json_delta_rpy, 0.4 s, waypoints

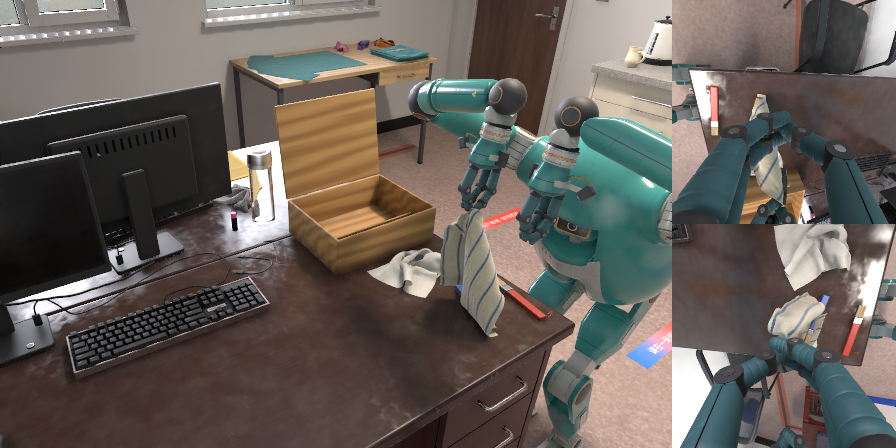R 473 -49 287, 25 -1 -97, -97 -2 -25, 0, tips 0 -4 144, 12 -8 142, -12 5 146. L 474 103 291, 25 0 -97, 97 0 25, 0, tips 0 4 143, 12 -1 145, -12 -1 145. Base. Camera 1256 599 810, -48 -72 -51, -83 55 1

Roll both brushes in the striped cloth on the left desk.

{"right": {"position": {"x": -0.3, "y": 0.2, "z": -0.3}, "thumb": {"thumb_x": 0.0, "thumb_y": 24.6, "thumb_z": -16.0}, "index": {"index_x": 0.0, "index_y": -11.3, "index_z": -7.5}, "middle": {"middle_x": 0.0, "middle_y": -22.6, "middle_z": -12.2}}, "left": {"position": {"x": -0.1, "y": 0.0, "z": -0.2}, "thumb": {"thumb_x": 0.0, "thumb_y": -1.3, "thumb_z": -1.1}, "index": {"index_x": 0.0, "index_y": 2.4, "index_z": -1.0}, "middle": {"middle_x": 0.0, "middle_y": 2.3, "middle_z": -0.9}}}
